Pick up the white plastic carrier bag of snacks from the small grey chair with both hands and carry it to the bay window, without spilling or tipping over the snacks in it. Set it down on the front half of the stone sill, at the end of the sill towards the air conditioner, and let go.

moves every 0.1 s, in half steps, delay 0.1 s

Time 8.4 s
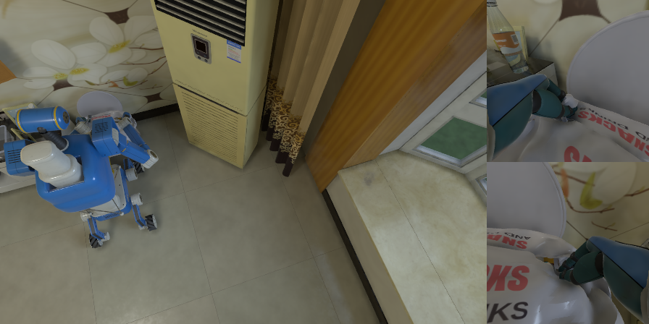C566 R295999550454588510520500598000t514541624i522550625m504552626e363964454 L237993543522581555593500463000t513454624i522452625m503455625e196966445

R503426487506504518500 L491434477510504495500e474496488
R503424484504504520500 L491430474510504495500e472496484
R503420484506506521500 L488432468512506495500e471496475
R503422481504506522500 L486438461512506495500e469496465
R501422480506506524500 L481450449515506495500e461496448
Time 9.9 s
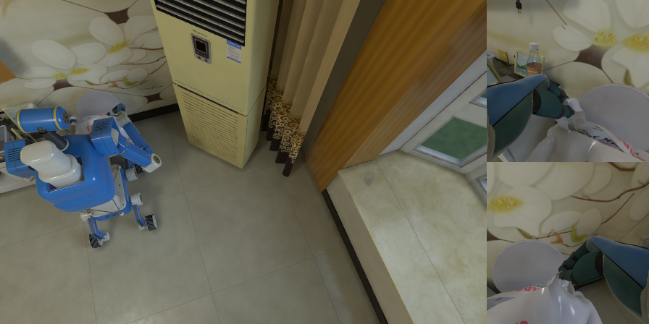C566 R296958542426564523529500596000t514541624i522550625m504551626e370959445 L230958523536565568589500454000t513453624i522452625m503454625e179963428

hold
hold
hold
hold
Lt508462478
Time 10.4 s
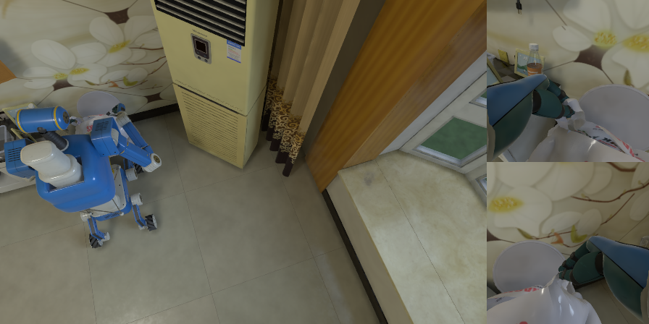C566 R296958542426564523529500596000t514541624i522550625m504551626e370959445 L230958523536565568589500454000t513453624i522452625m503454625e180963428

hold
hold
hold
hold
hold
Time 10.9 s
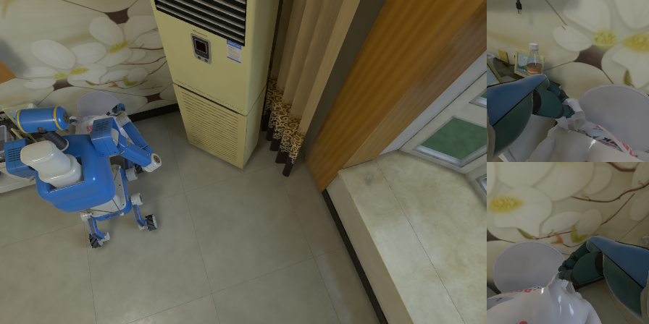C566 R296958542426564523529500596000t514541625i522550625m504550625e370959445 L230958523536565568589500454000t513453624i522452625m503454625e180963428

hold
R501488498e502492501 L498488499e498492499
R501474498e502478501 L498474499e498478499
R501458498e500464503 L500458497e500462500
R498446499e500456506 L500446497e500456503
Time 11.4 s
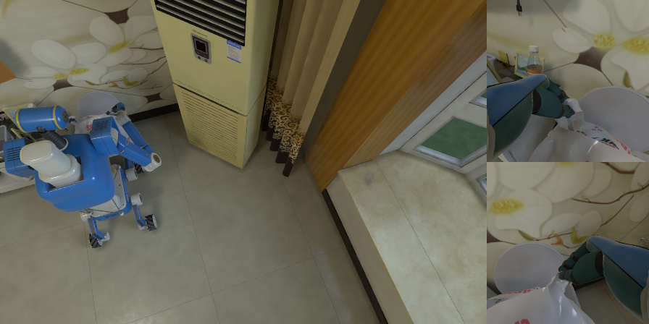C566 R296953542426564523529500596000t515541625i522550625m504550625e370956445 L230954523536565568589500454000t513453624i522452625m503454625e179959429

R498442499e499454507 L501442498e502454504
R500444497e500454506 L500444500e500454503
R500450497e499456502 L500450497e500454500
R500450497e499456502 L500450497e498454499
R500450497e499454502 L500450497e500454500
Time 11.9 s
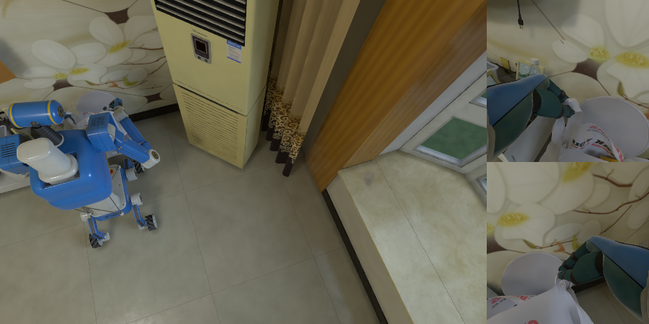C566 R296941542427564522529500596000t515540625i522550625m504550625e370944446 L230941523536565567589500454000t513453624i522452625m503454625e180948429

R500452497e500454500 L498450499e498454499
R501452498e500454500 L500452497e498454499
R501454498e500454500 L500454497e498454496
R501462498e500456494 L500464497e497454492
Rm501488493e498472496
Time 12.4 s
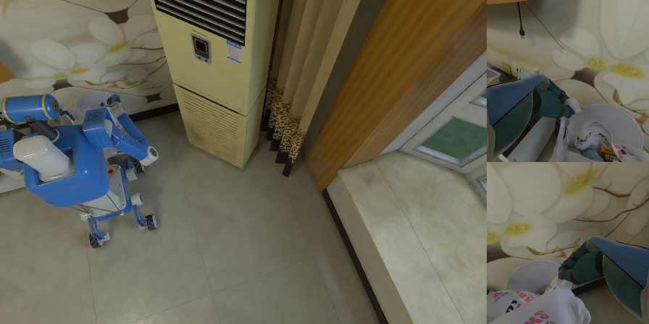C566 R296931542426564523529500596000t515540625i522549625m504549624e370933445 L230931523536565567589500454000t513453624i522452625m503454625e180936429

R500490497 L498490496
hold
hold
hold
L500494497
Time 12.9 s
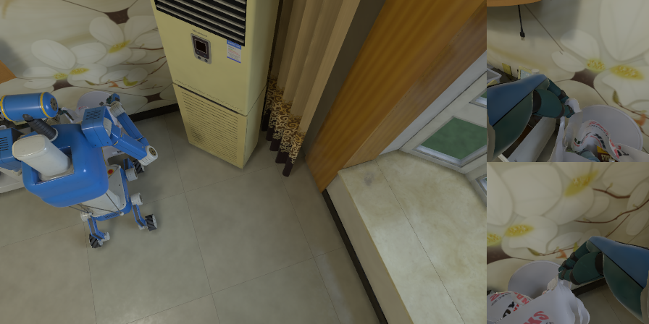C566 R296930542426564523529500596000t515540625i522549625m505550625e369932445 L230930523536565567589500454000t513453624i522452625m503454625e179935428

hold
hold
hold
hold
hold
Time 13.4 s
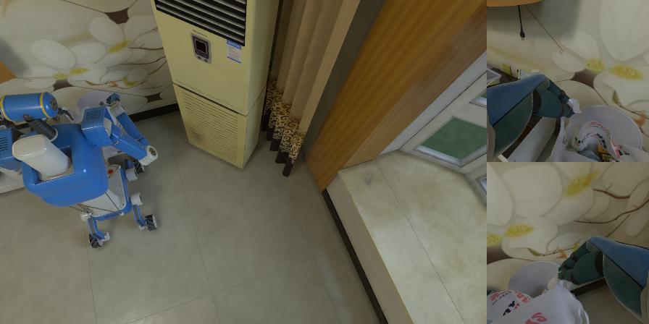C566 R296930542426564523529500596000t515540625i522549625m505550625e370932445 L230930523536565568589500454000t513453624i522452625m503454625e179935428

hold
hold
hold
hold
hold
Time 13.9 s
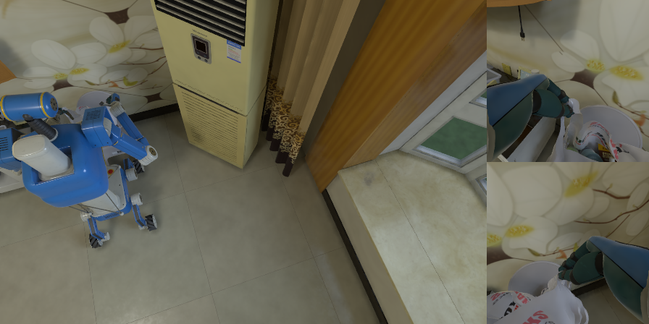C566 R296931542427564522529500596000t514540625i522549625m505551625e370932445 L230931523535565567589499454000t513452624i522452625m503454625e179935428

hold
hold
hold
hold
hold
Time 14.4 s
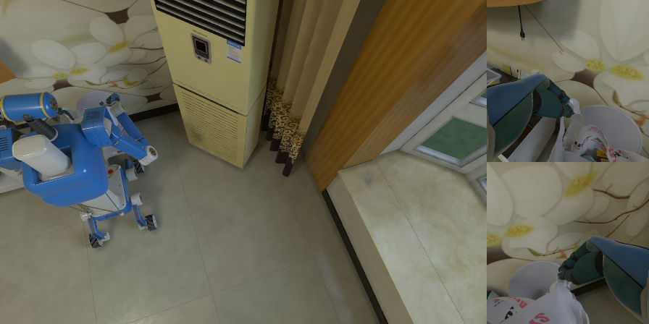C566 R296931542427564522529500596000t514540625i522549625m505551625e370932445 L230931523535565567589500454000t513452624i522452625m503454625e179935429

hold
hold
hold
hold
hold
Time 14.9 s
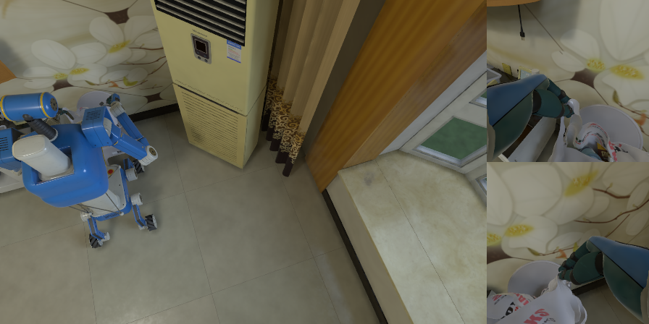C566 R296930543426564523529500596000t514541625i522549625m505551625e370932445 L230930523535565568589500454000t513452624i522452625m503454625e179935429

hold
hold
hold
hold
hold
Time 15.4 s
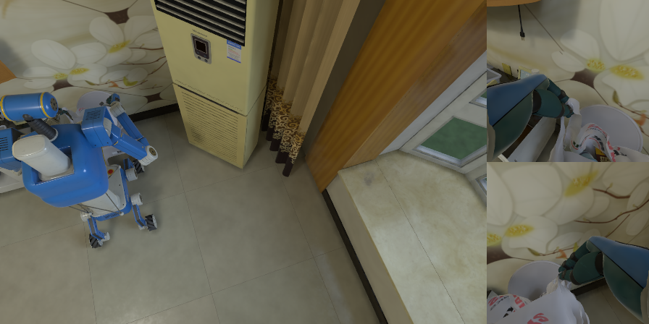C566 R296930542426564523529500596000t513541624i521548625m505551626e370932445 L230930523535565568589500454000t513452624i522452625m503454625e179935428

hold
hold
hold
hold
hold
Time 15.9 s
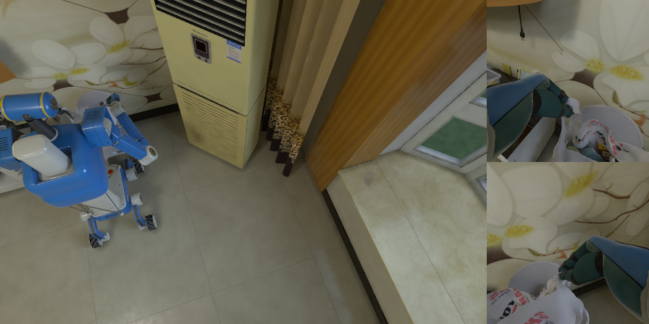C566 R296930542426564523529500596000t513541624i521548625m505552626e370932445 L230930523535565567589500454000t513452624i522452625m503454625e179935429

hold
Rm500485491
hold
hold
hold
